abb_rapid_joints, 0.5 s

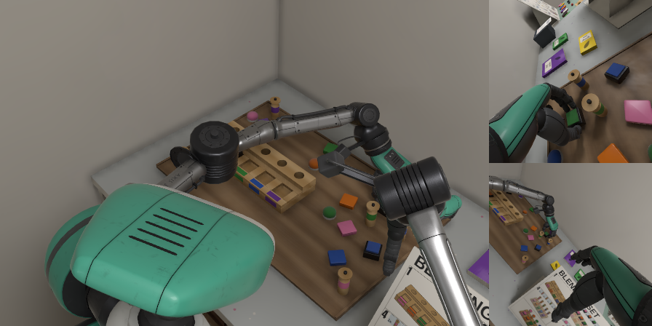R joints 144 49 -73 108 -74 96 -138, 418 -112 360, 0 -1 -100, 91 42 0, 96, tips 15 -12 123, 21 106 124, 4 106 125, -13 107 122, -28 104 102. L joints 108 24 -98 41 130 -69 -64, 699 142 31, 0 0 -100, -27 96 0, 33, tips 15 -23 124, 24 -71 125, 6 -71 125, -10 -40 66, -22 -39 60. Torso joints 142. Base. Camera -60 -443 1009, 40 61 -68, 83 -56 -2
T_ROB_R: MoveAbsJ [144.2,49.3,-73.1,108.2,-73.6,95.8,-138.0], vmax, fine, tool0;
T_ROB_R: g_MoveTo 96.0;
T_ROB_R: Set_thumb [14.9,-12.0,123.1];
T_ROB_R: Set_index [21.1,105.6,124.2];
T_ROB_R: Set_middle [3.9,106.3,125.3];
T_ROB_R: Set_ring [-12.5,106.7,121.6];
T_ROB_R: Set_little [-28.1,104.4,102.2];
T_ROB_L: MoveAbsJ [108.2,24.1,-98.2,41.4,129.8,-68.8,-64.3], vmax, fine, tool0;
T_ROB_L: g_MoveTo 33.3;
T_ROB_L: Set_thumb [15.4,-22.7,124.2];
T_ROB_L: Set_index [23.8,-70.6,125.3];
T_ROB_L: Set_middle [6.1,-71.4,125.5];
T_ROB_L: Set_ring [-9.6,-40.5,66.3];
T_ROB_L: Set_little [-21.6,-38.8,59.8];
Set_torso [142.2];
Set_base [0.0,0.0,0.0];

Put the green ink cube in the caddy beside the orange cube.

T_ROB_R: MoveAbsJ [144.2,49.3,-73.0,108.2,-73.6,95.9,-137.9], vmax, fine, tool0;
T_ROB_L: MoveAbsJ [110.3,27.0,-97.5,45.1,129.1,-69.9,-62.4], vmax, fine, tool0;
T_ROB_L: g_MoveTo 13.3;
T_ROB_L: Set_thumb [17.7,-53.6,114.2];
T_ROB_L: Set_index [21.7,-54.7,120.6];
T_ROB_L: Set_middle [6.1,-56.8,119.6];
T_ROB_L: Set_ring [-9.5,-40.5,61.2];
T_ROB_L: Set_little [-20.2,-39.3,55.9];
Set_base [-0.1,0.0,0.0];
